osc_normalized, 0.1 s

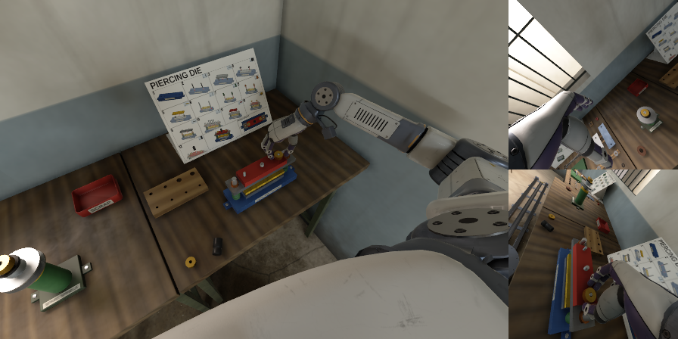R 501 -287 988, 2 1 -100, 33 94 2, 32, tips 15 23 125, 24 70 126, 6 70 125, -10 40 66, -22 39 59. L 357 515 1380, 0 0 -100, -100 0 0, 96, tips 15 12 123, 21 -106 124, 4 -106 125, -13 -107 122, -28 -104 102. Base. Head -24 53. Camera 117 -30 1514, 55 -24 -80, -41 -91 0

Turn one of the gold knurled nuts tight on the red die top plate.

[0.000, 0.000, -0.003, -0.006, 0.003, -0.007, 0.40, 0.000, 0.018, 0.000, 0.000, -0.024, 0.000, 0.003, -0.013, 0.003, 0.000, 0.000, 0.000, 0.000, 0.000, 0.000, 0.000, 0.000, 0.000, 0.000, 0.000, 0.000, -1.00, 0.000, 0.000, 0.000, 0.000, 0.000, 0.000, 0.000, 0.000, 0.000, 0.000, 0.000, 0.000, 0.000, 0.000, 0.000, 0.000, 0.000, 0.000, 0.000, 0.000]
